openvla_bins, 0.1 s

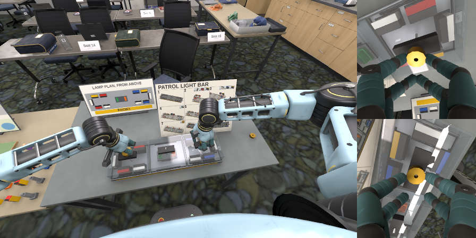R 103 109 615, 1 61 79, 49 69 -53, 28, tips 19 -23 130, 19 21 129, -19 21 129, -19 -21 129. L -234 133 593, 4 44 90, -98 -14 11, 22, tips 19 18 130, 19 -20 131, -19 -6 126, -19 6 126. Base. Camera 1531, 0 -61 -79

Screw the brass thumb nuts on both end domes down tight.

129 129 129 128 128 128 83 128 128 128 128 128 128 128 128 128 128 128 128 128 129 129 128 128 128 16 128 128 128 128 128 128 128 128 128 128 128 128 128 128 128
